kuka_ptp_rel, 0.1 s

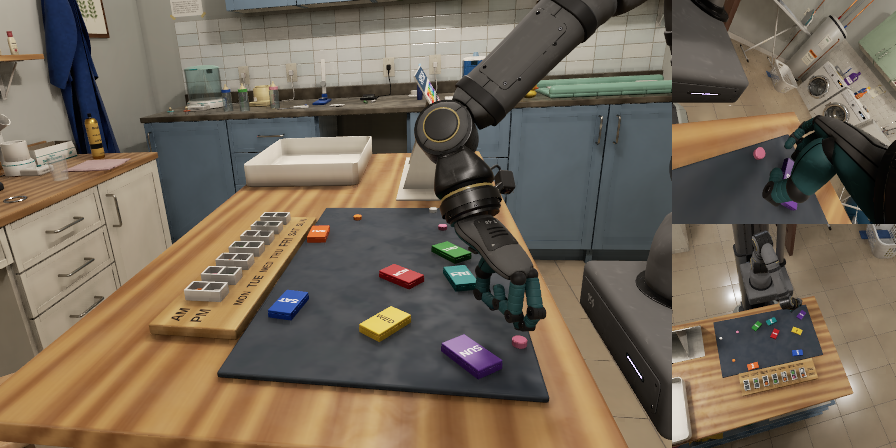R joints 11 11 22 122 35 64 -127, 329 145 41, 1 0 -100, -47 88 0, 19, tips 13 17 90, 14 62 92, 5 37 62. Torso joints 503. Base. Camera 418 627 332, 17 -92 -34, -99 -16 -6

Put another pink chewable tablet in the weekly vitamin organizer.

PTP_REL {A1 0.02, A2 -0.01, A3 0.01, A4 0.39, A5 0.11, A6 -0.31, A7 -0.25}
GRIP(19.1)
